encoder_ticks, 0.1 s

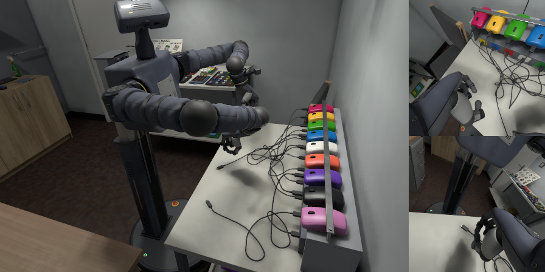R joints 97 22 -115 96 -43 70 89, 376 -43 88, -9 -9 -99, -85 53 3, 0, tips 17 39 106, 20 52 107, 6 44 66, -10 42 58, -22 41 53. L joints 93 47 -88 131 -103 95 -32, 423 130 181, -1 -46 -89, -50 -77 40, 10, tips 17 -30 107, 18 -65 108, 6 -44 74, -10 -40 66, -21 -39 59. Torso joints 689. Base. Camera 599 -840 672, -32 80 -51, 94 33 -8
3146,2300,737,3140,1555,2840,3065,0,17,39,106,20,52,107,6,44,66,-10,42,58,-22,41,53,3108,2583,1044,3541,874,3132,1680,10,17,-30,107,18,-65,108,6,-44,74,-10,-40,66,-21,-39,59,689,0,0,2048

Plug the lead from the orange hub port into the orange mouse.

3122,2273,729,3132,1549,2785,3107,8,17,30,108,18,63,108,6,44,72,-10,40,63,-21,39,58,3108,2583,1044,3541,874,3132,1680,10,17,-29,107,17,-65,108,6,-44,74,-10,-40,66,-21,-40,59,689,0,0,2048
